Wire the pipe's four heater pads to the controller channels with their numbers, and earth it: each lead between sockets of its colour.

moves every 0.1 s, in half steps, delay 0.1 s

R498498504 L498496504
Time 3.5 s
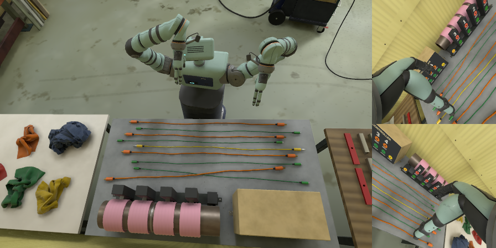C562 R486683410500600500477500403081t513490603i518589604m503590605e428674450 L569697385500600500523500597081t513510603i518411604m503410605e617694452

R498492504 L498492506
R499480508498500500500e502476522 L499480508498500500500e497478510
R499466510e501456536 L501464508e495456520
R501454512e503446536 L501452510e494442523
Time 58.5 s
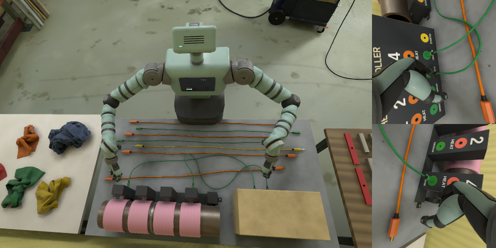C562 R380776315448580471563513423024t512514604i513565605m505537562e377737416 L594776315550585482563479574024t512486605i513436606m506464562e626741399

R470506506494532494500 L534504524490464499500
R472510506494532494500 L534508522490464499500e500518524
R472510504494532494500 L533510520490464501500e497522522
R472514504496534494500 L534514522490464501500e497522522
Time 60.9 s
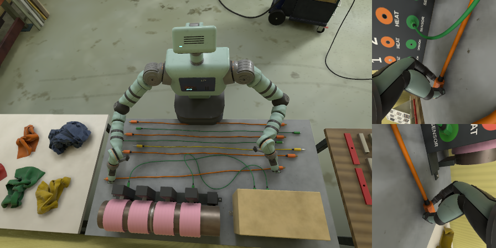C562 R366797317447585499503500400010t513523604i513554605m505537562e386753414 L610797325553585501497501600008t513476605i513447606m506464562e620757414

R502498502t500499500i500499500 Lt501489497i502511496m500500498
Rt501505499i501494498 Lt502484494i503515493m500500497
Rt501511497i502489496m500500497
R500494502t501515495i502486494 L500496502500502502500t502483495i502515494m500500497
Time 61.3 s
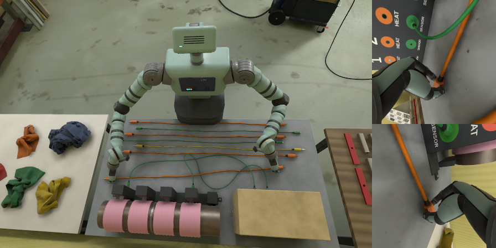C562 R366797317447585499503500400008t513523604i513552605m505537562e387753414 L610797325553585501497501600006t513475604i514449605m506464560e620758414

R500484506500496500500i502487495 L500482502502504500500t502484495m500500497
R503474512502494502500t502515495i502486495m500500497 L498470500502506500500
R505470514506488502500 L496466500504512500500
R505470512508482501500m500500497 L494466502506522498500m500500497
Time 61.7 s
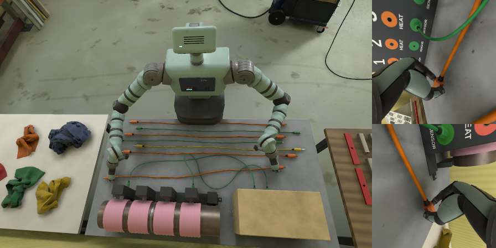C562 R367794318447585498506501400007t513525604i513551605m505537558e385752415 L609793325553585500501499600006t513475604i513449605m506464557e622756414

R509468511510476503500 L490464501510528497500
R511466513512472503500t501514496m500500497 L484462499512532497500
R513464513512468501500 L480462499512534499500m500499498
R517464513512468501500 L478462497510536499500
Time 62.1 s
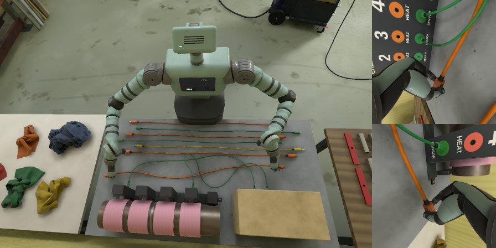C562 R369787321445584494525510404007t513525604i513551605m505537555e380746418 L606786325555584495523491597006t513475604i513449605m506464555e626749412

R519466515512468501500m500501498 L476464496510536499500
R521468513512468501500 L474466496510536499500
R525468510512468501500 L472468496510536501500
R527468510512468501500 L470470494510536501500
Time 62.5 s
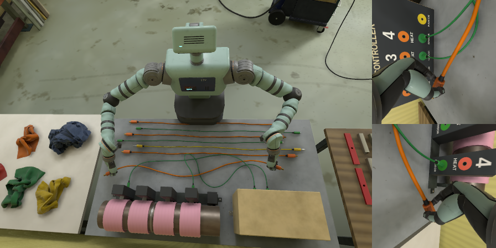C562 R373780323446584488548519414007t513525604i513551605m505538553e376738419 L601779323553584486549484586007t513475604i513449605m506463553e630741410

R527470510510468501500 L467472492508536499500
R531472508508468501500 L465476490508536499500
R530474506508468501500 L465478490508538501500
R532478506508468501500 L465478490506538502500
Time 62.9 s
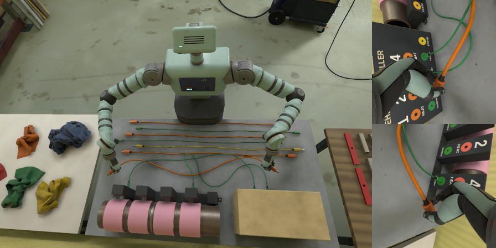C562 R380774324448584481567526430007t513525604i513551605m505538553e374732419 L593773321548585478570478568007t513475604i513449605m506463553e631735405

R534478504508468501500 L465480488504536502500
R536478502506468502500 L463482486504536500500
R536482500506468502500 L463486484504538500500
R536484496506466502500 L465488482504538500500
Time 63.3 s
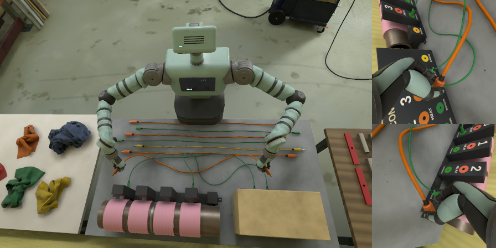C562 R387770324452584474581530450007t513525604i513551605m505538553e374730417 L585770317540586468586476544007t513475604i513449605m506463553e629733400

R536488492504466502500 L467490480502538500500
R533490488504468502500 L466490478502536500500
R531492484504468502500 L468494478502536500500
R529496480502470502500 L474496476500536500500
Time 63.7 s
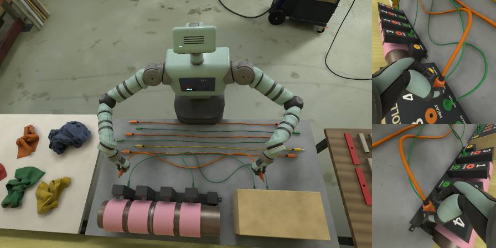C562 R395768321459584465591533474007t513525604i513551605m505538553e376730411 L577768312530586460595475517007t513475604i513449605m506463553e625734392

R519500479502474504500 L480500475500530500500
R511502481502478504500 L486502477500524498500
R507502482500486502500 L493502478500518498500
R503502482500492500500 L495502480500510500500
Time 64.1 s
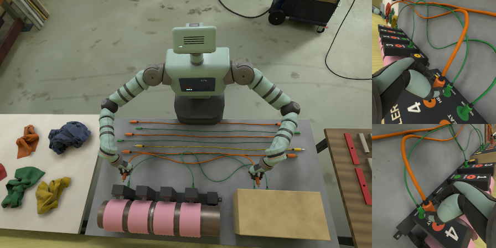C562 R399769316464584459593536492007t513525604i513551605m505538553e379731404 L572769306522586455596474496007t513475604i513449605m506463553e620736385

R501500490500496500500 L497500490500504500500
hold
hold
hold
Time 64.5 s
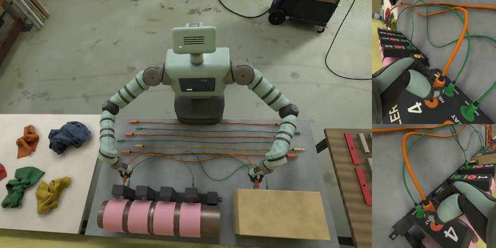C562 R399770314465584459593536494007t513525604i513551605m505538553e381732402 L572770303520587454596474493007t513475604i513449605m506463553e618736383

hold
R501498492 L499500492
R503500484 L497502482
R501500484 L497500482
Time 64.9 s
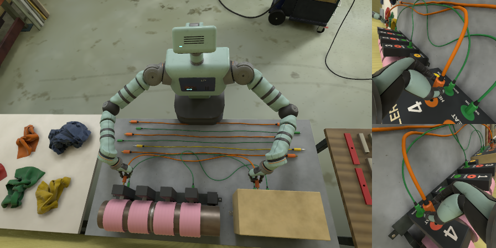C562 R399770312465584458593536494007t513525604i513551605m505538553e381732401 L571770302520586454596474493007t513475604i513449605m506463553e617736382

R499498490 L499498488
R500494494 L502496494
R500494496 L502494496500502500500
R502496496502498502500 L502494496502504500500
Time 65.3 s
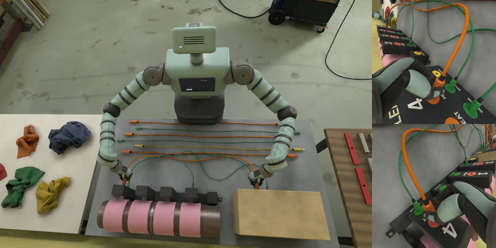C562 R399770310465584459593536494007t513525604i513551605m505538553e383732398 L571770299520587454596474493007t514475604i513449605m506463553e615737380

R501498492 L499496492
R499498490502500500500 L499498490502502500500
R497496490 L501498490t499484495
L501498490
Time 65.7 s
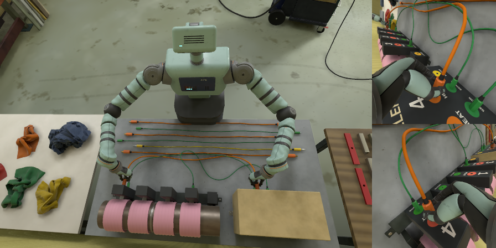C562 R399770309465585460593536495007t515525604i514551605m505538553e384732396 L571770298519587455596474490007t515475604i513449605m506463553e613736378

R500498494
hold
hold
hold
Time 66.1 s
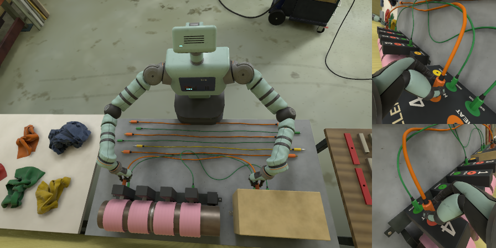C562 R399770308465585460593536495007t514525604i514551605m505538553e385732395 L571770297519587455596474490007t514475604i513449605m506463553e613736377

R497498492500498500500t499517494i503483493 L503498492t499481494i503519493
R495498486500498502500t500526490i504474488 L503498486500498496500t500473488i505527487
R497500484499500516500t500527488i504473486 L499498484499498484500t500472488i505528486
R501502484500500526500 L497500484498500476500i506529485
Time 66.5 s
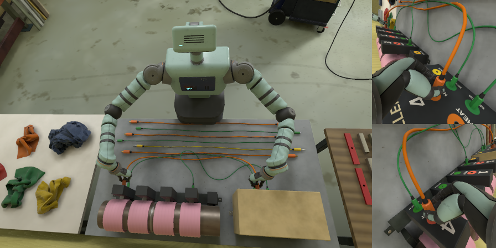C562 R398770307464584460592538496006t515526604i515551605m505538553e385732394 L571770297522587455595471491006t515474604i513448605m506463553e612736377

R499498484500500506500 L501500484500500494500i505530485
R495498484499500478500 L505500484501500522500
R491498487498500464500 L509498485502500536500
R491498487498500468500 L509500485500500532500t501472487i505529485
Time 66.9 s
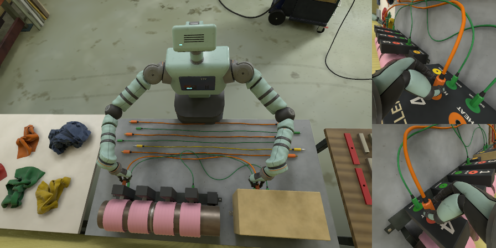C562 R398770307466585459594535496005t515527604i514552605m505538553e386732393 L572770296518588456596475490005t515473604i514448606m506463553e611735375

R497500488500500494500 L503502486498498506500
R503500490499500522500 L497500490499498478500
R505502490500500534500 L495500490498500464500
R503502488502502532500 L495502488498500466500
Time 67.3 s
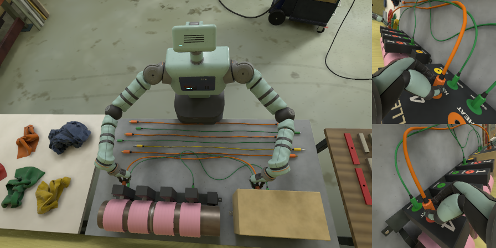C562 R398770306465584459593537497005t515527604i514552605m505538553e386732393 L571770295520587455596473490005t516473604i513448605m506463553e611736376

R499500488501502508500 L501500488500498494500
R495498490499500482500 L505498490501498520500
R498498496499500480500t498525489i504472486 L504498496501500520500
R500500500 L500500500
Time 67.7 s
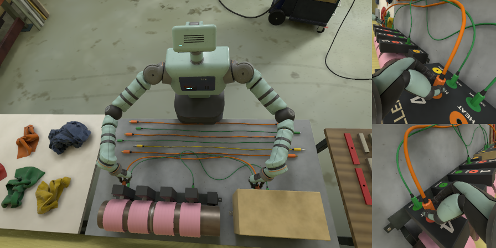C562 R399770306464584459593538497005t515527604i514552605m505538553e386731392 L571770295521587455596472490005t516473604i513448605m506463553e611735375

L500500500
hold
hold
R500500500t499514496i501485495 L500500500t500485495i503516494
R500498502t501500500i500499500 L500498502t501500500i500501500
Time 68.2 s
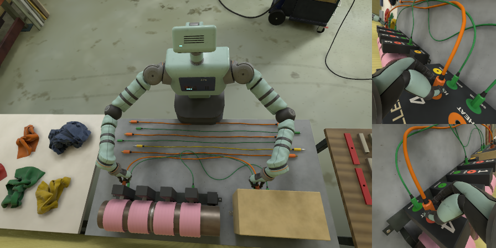C562 R399770307466585459593536496006t514526604i514551605m505538553e386732393 L571770296519587455596474490005t515474604i513449605m506463553e612735376

R500492504t500499500i500501500 L500490504t500501500i500499500e500504504
R500486506t500499500i501501500 L503480508498498500500t500501500i499498500
R501478514496504500500t500498500i501501500 L509468517496496500500t500501500i500499500
R502472524494508500500t500497500i501501500 L516462527496492500500t500503500i500499500
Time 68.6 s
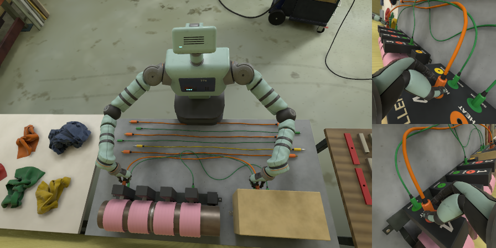C562 R399769307466585459593536496009t514525604i514555606m505538553e385731394 L572768296520587455596474491009t515475604i512445606m506463553e613735377

R502470530490514499500t499492500i500507499m500499503e482502531 L522462533492484503500t499508500i500493499m500500502
R500472532486522497500t499492500i499508499m500500505 L528464534486476503500t498509500i500492499m500501506
R500474536484528495500m500500505 L536468536484472505500
R501476540482530495500i499503500m500500505 L545474537484470505500m499501506
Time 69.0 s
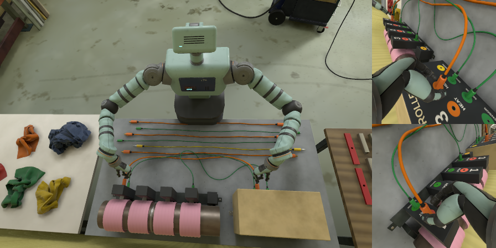C562 R399763313461581457592534480019t513518604i514561605m505537556e380730402 L577760303525583451597475507019t514482604i513439605m506463557e621732384

R501480544482530495500m500500504 L549478539484468505500t499501500m499500504
R501484546482532495500m500499504 L551482541484468507500
R501488548482532493500 L555488540484468507500
R501492550483530493500 L557492538486468507500e527496568
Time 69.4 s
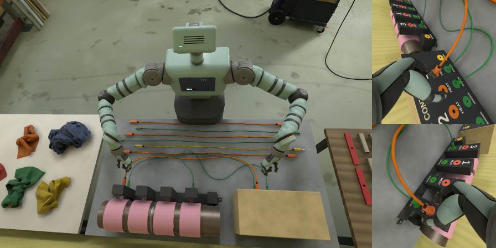C562 R399759323453576456585526454022t513516604i513563605m505537561e374729416 L589756311534579448593482533022t513485604i513437605m505464561e630729400

R499498550483532493500e492508555 L557496538488466507500m500500501e521500567
R497504548485534493500e496516552 L559500538488466507500e517502567
R499510548487534491500e499522548 L561504536488466507500e510510565
R499514548487532491500e505530546 L561510536491466509500e504520560
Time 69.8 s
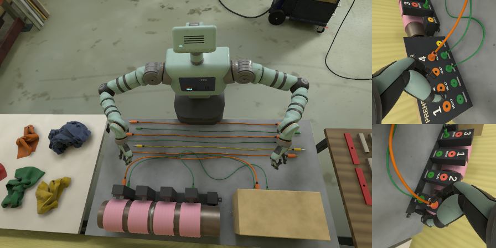C562 R398759334447574460572514432021t513516604i513563605m505536562e371729429 L602755320542576451582492557022t513485604i513437605m505464562e636728415

R497520546489534491500 L561516536493464509500e500526558
R499526544491536491500 L560522534494464506500e493534551
R499532540493536492500 L558528532496464506500
R498536534495534492500 L556534530498462506500
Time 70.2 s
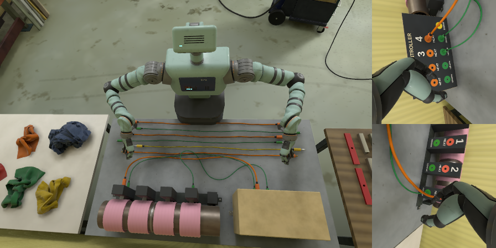C562 R398765344443575468552503415021t513516604i513563605m505536562e373738438 L616760327549577459564500577022t513484604i513437605m505464562e636734428

R500540528497534492500 L552540529500462506500
R500544524497536492500 L548546525500464506500
R499546518499536492500 L542554521502464506500
R499548514502534494500 L533560516502464504500
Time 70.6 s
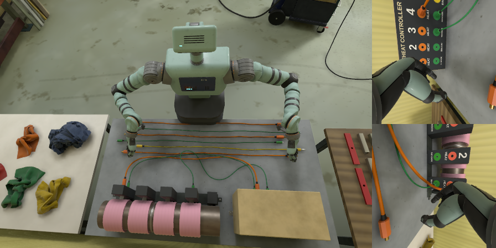C562 R398775350441579482527499404021t513516604i513563605m505536562e380750442 L627770334555580474540503592022t513484604i513437605m505464562e632742435

R499546508502534494500 L525562510502464502500
R498544504502532496500 L517560507504466502500
R500538502502526498500 L508552503504472502500
R500528502500520498500 L502542502504478502500
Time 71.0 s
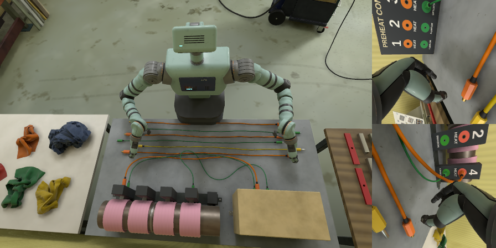C562 R397785352442581498502499400021t513516604i513563605m505536562e388761441 L632784336557581491514501599022t513484604i513437605m505464562e626754435

R500514502500512498500 L500522502502488500500
L500504502500496500500
hold
hold
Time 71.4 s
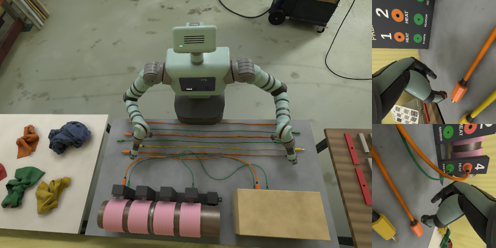C562 R398789352442582503495500400021t513516604i513563605m505536562e393766439 L633789336557582496506500600022t513484604i513437605m505464562e622758433

R500498502 L498496502
hold
B496502500
B486508500
B473515500
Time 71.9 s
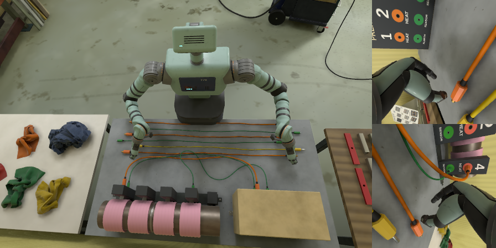C562 R398789352443582503495500400021t513516604i513563605m505536562e393766440 L633789336557582496506500600022t513484604i513437605m505464562e622759433

B466519500
B467518500
B477513500
hold
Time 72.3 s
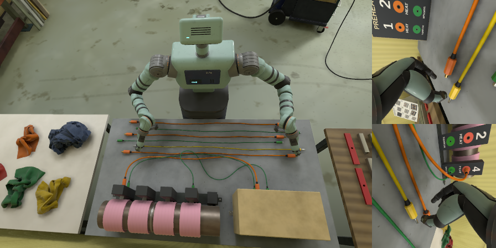C562 R407788366442582502495499400021t513516604i513563605m505536562e401766453 L642788351557582496506501600022t513484604i513437605m505464562e630758447

hold
hold
hold
hold
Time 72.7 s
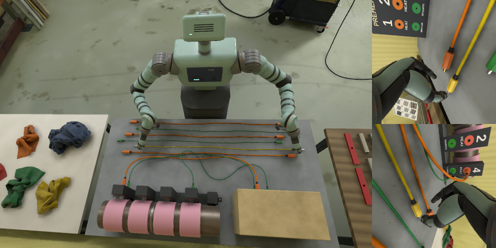C562 R407789366443582503495500400021t513516604i513563605m505536562e402765454 L642789350558582497507500600022t513484604i513437605m505464562e632759447

hold
hold
hold
hold
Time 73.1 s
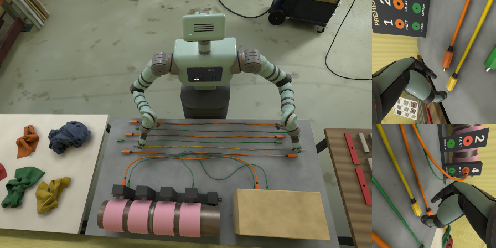C562 R408788368442582502495499400021t513516604i513563605m505536562e402766455 L643789352557582496506500600022t513484604i513437605m505464562e632758448

hold
R496512502t500503500i500497500 L496512502t500496500i500503500
R496526504500502500500t500504500i500496500 L496526506t500495500i500504500
R496528504i500496500 L496528506t500495500
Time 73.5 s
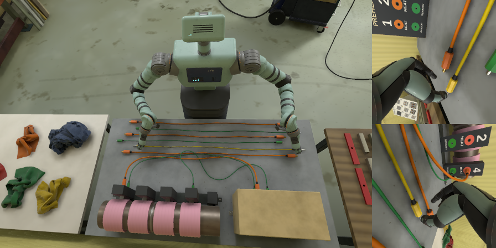C562 R407790367443582503495500400021t513516604i513562605m505536562e402766455 L642790351557582496506500600021t513484604i513437605m505464562e631759448

R498526504t500504500i500496500 L498524504t500496500i500504500
R500522502i500496500 L498520500t500496500i500504500
R500516500t500503500i500496500 L498514500t500496500
Rt500503500i500496500 L500506502t500496500i500504500
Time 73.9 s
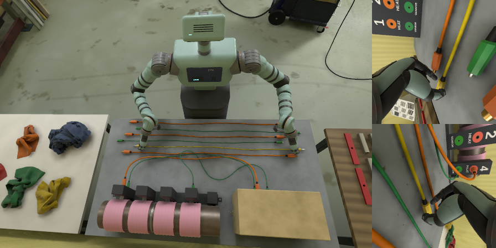C562 R407796367442582503494500400014t513520604i513558605m505536562e403766456 L642796352557582496507500600013t513479604i513442605m505464562e629761449

R500500502i500496500 Lt500496500i500504500
Rt500503500i500495500 L500498502t500496500i500504500
Rt500503500i500495500 Lt500496500i500504500
Rt500503500i500495500 Lt500495500i500504500
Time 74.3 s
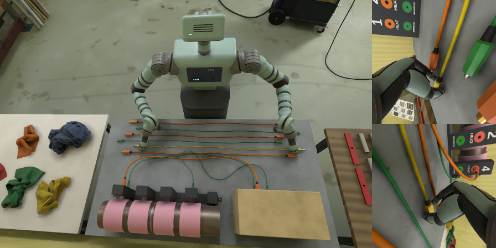C562 R407797367442582503494500400010t513523604i513554605m505536562e403766456 L642798352557582496506500600007t512475605i513446605m505464562e629761449

Rt500503500i501494500 Lt500495500i500504500
R498496502t500504501i501494500 L500496502t501497499i500502499
R500482502t500501500i501496499 L500480502t501493497i501507497m500500498
R504466500t500506498i501492497m500500499 L498462500t502489496i502512496m500500497
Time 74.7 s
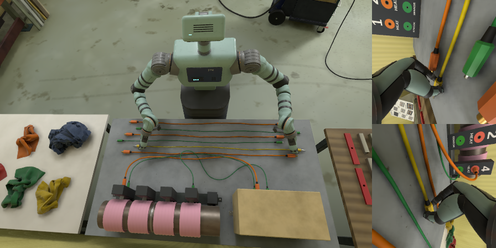C562 R407797367442582503494500400006t513525605i513550606m505536562e403766456 L642797352557582496507500600004t512472605i513447606m505464562e629761449

R514452497502494500500t501508497m500500497 L490446501502508500500t501493498i501507498
R526444494504486500500t501507498i501495498e491492479 L484436499504516498500t501495499i501505499m500500497
R541442491506476500500m500500497 L472426498506522496500m500500497
R557444486506470502500m500500497 L458422497508528495500
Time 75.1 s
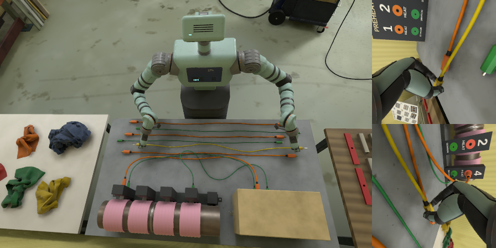C562 R410788366442582501499501400005t513525604i513549606m505537560e403766453 L640787351558581494512499599004t512472604i513448605m505464559e633757448

R567450483506468502500 L445426494510532495500t500494498m500500497
R575458481508466501500 L435432492510534495500t501492498i501507498
R579464477508464501500m500500498 L425442489510534497500t501491497i501508497m500500497
R581472477508464499500 L419452487510534497500t501490497i501510497
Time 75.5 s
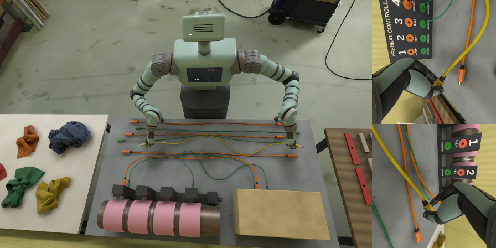C562 R425778362442581492524507403005t513525604i514549606m505537557e404766443 L628771350559580485535491593004t512472604i513448605m505464556e639748443

R583478476508466499500i501494498m500500498 L413460488510534495500t501489496i501511496
R583480476506466500500 L411466486510534495500t502487496i502512496m500499499
R583484476506464500500m500501499 L409474484510534497500m500499499
R582490474508466499500i500494498 L407482484510534497500e481500431
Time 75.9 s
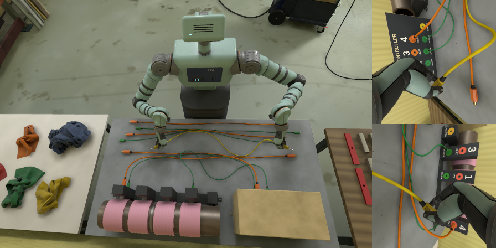C562 R443773356445581481549513413005t513525604i514549605m505537555e409766429 L610763346557579476557483580003t511471604i513448605m505463554e641741430

R584494472508466499500t502508498i500493498m500501499 L407488482508534497500m500499499
R582494472506464502500t503509497i501491497m500500499 L404494480508534497500
R580498473506464500500t503511497i502490497m500500498 L406500480510534497500
R582502472508466499500t503512497i502489496 L408506480510534497500e453518433
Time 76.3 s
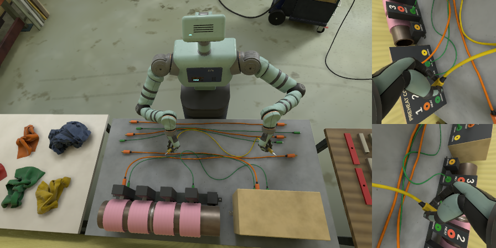C562 R462772349450582472570518430006t512525604i513549605m505538554e417765416 L589761341552579468575476562004t511471604i514448605m505462553e635741415

R582504470508466499500t503513496i502487495 L408512478510534497500e446524438
R580506469506464500500 L410518476508536497500
R578510467506464500500 L414524476508534497500
R578514467508466499500 L416532474508534495500
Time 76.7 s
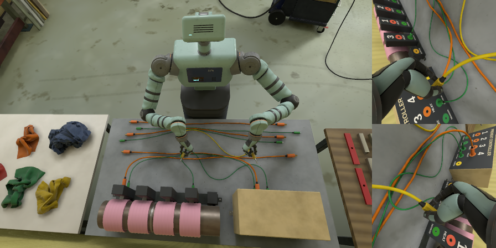C562 R481773342458583464585523453005t513526604i514549605m505538553e426762405 L569764336545580461587469538004t511471604i514448605m505462553e624745401

R574518463508466499500 L424540471508534495500
R570524461506466500500 L432548471510534497500t504488496
R559528460506468500500 L446554470508532497500e445526480
R547532461506472500500 L460556471506528498500e451526487
